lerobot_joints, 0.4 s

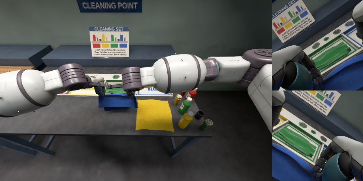R joints 110 31 -98 125 45 -88 97, 612 33 171, 1 0 -100, 100 -1 1, 0, tips 22 52 151, 29 72 155, 6 69 154. L joints 88 64 -71 132 44 -79 68, 613 215 179, 0 0 -100, -100 0 0, 0, tips 22 -55 151, 30 -67 154, 6 -66 154. Torso joints 471. Base. Head 0 46. Camera 202 0 633, 70 0 -72, 0 -100 0
{"right_j1.pos": 110.3, "right_j2.pos": 30.9, "right_j3.pos": -97.5, "right_j4.pos": 124.5, "right_j5.pos": 44.5, "right_j6.pos": -88.1, "right_j7.pos": 97.3, "right_grip.pos": 0, "right_thumb_x.pos": 22.0, "right_thumb_y.pos": 51.5, "right_thumb_z.pos": 151.4, "right_index_x.pos": 29.2, "right_index_y.pos": 71.6, "right_index_z.pos": 154.6, "right_middle_x.pos": 5.6, "right_middle_y.pos": 69.4, "right_middle_z.pos": 153.7, "left_j1.pos": 87.9, "left_j2.pos": 63.8, "left_j3.pos": -71.2, "left_j4.pos": 132.0, "left_j5.pos": 44.3, "left_j6.pos": -78.8, "left_j7.pos": 68.0, "left_grip.pos": 0, "left_thumb_x.pos": 22.1, "left_thumb_y.pos": -54.7, "left_thumb_z.pos": 151.1, "left_index_x.pos": 29.8, "left_index_y.pos": -67.2, "left_index_z.pos": 153.8, "left_middle_x.pos": 6.1, "left_middle_y.pos": -66.5, "left_middle_z.pos": 153.7, "t1.pos": 470.8, "forward.pos": 0.0, "left.pos": 0.0, "turn_left.pos": 0.0, "pan.pos": 0.0, "tilt.pos": 45.8}

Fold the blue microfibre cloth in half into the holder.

{"right_j1.pos": 111.5, "right_j2.pos": 34.9, "right_j3.pos": -98.1, "right_j4.pos": 122.5, "right_j5.pos": 44.1, "right_j6.pos": -83.7, "right_j7.pos": 93.3, "right_grip.pos": 0, "right_thumb_x.pos": 24.0, "right_thumb_y.pos": 66.2, "right_thumb_z.pos": 146.1, "right_index_x.pos": 28.9, "right_index_y.pos": 57.5, "right_index_z.pos": 149.4, "right_middle_x.pos": 6.0, "right_middle_y.pos": 63.7, "right_middle_z.pos": 150.9, "left_j1.pos": 89.4, "left_j2.pos": 57.5, "left_j3.pos": -71.5, "left_j4.pos": 127.7, "left_j5.pos": 43.0, "left_j6.pos": -81.0, "left_j7.pos": 68.3, "left_grip.pos": 0, "left_thumb_x.pos": 23.8, "left_thumb_y.pos": -68.7, "left_thumb_z.pos": 145.8, "left_index_x.pos": 29.4, "left_index_y.pos": -55.5, "left_index_z.pos": 148.9, "left_middle_x.pos": 5.9, "left_middle_y.pos": -61.8, "left_middle_z.pos": 150.8, "t1.pos": 470.8, "forward.pos": -0.1, "left.pos": 0.1, "turn_left.pos": 0.0, "pan.pos": 0.1, "tilt.pos": 45.8}
